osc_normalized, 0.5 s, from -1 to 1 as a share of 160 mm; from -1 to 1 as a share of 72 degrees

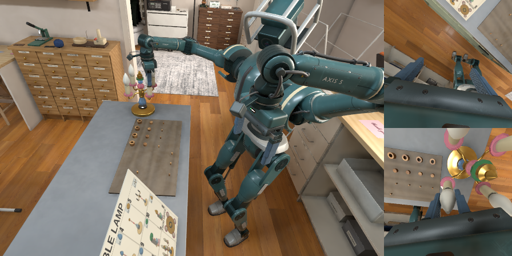R 449 -402 231, 0 0 -100, -6 -100 0, 32. L 370 348 401, 0 0 -100, 0 -100 0, 110. Base. Camera 688 653 763, -34 -71 -62, -92 40 5

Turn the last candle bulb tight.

[0.002, -0.004, -0.003, -0.002, -0.003, -0.796, 0.97, 0.000, 0.000, 0.000, 0.000, 0.000, 0.000, -1.00, 0.000, 0.000, 0.000]
